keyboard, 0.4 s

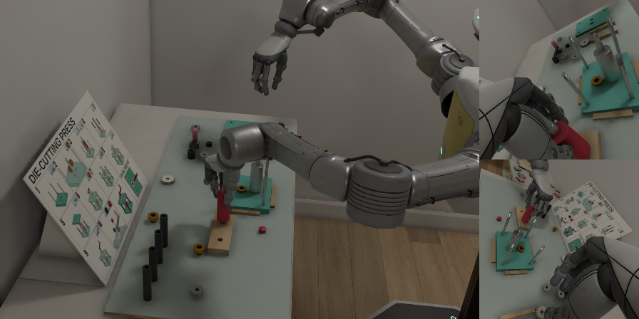R 122 726 1613, 0 100 0, -71 0 -71, 29, tips 15 28 135, 25 73 136, 7 74 135, -11 44 71. L 7 855 1255, 0 100 0, 41 0 -91, 23, tips 15 -31 133, 26 -72 135, 6 -70 134, -11 -44 66. Base. Camera 958, 3 51 86, 100 -5 0

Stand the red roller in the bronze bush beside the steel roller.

L> r18 w1 x15 thumb 0 -1 -1 index 0 -1 0 ring 0 -2 -5
